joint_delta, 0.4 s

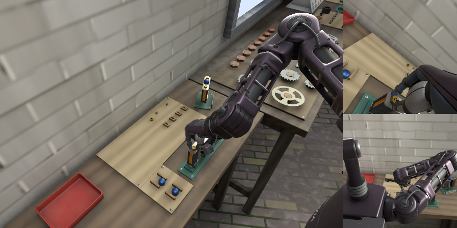R joints 108 39 -125 134 47 -75 114, 437 -110 973, 0 0 -100, 99 -15 0, 0, tips 7 29 105, 19 46 107, 6 38 59, -9 35 52, -18 34 47. Torso joints 695. Base. Camera 223 276 1536, 44 -56 -70, -79 -62 1

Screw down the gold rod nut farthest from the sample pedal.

R500500500500500500500499t509509497i496491497m500500499r500500500l500500500 B500500500
